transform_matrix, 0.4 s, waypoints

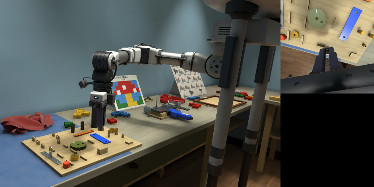R 414 473 112, 1 1 -100, 58 -82 0, 11. Base. Camera -254 925 397, 71 -68 -20, -68 -73 7
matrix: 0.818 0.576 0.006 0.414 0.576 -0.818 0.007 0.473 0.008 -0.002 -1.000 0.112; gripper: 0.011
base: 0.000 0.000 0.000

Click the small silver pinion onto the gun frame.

matrix: 0.791 0.611 0.005 0.473 0.611 -0.791 -0.005 0.331 0.001 0.007 -1.000 0.121; gripper: 0.000
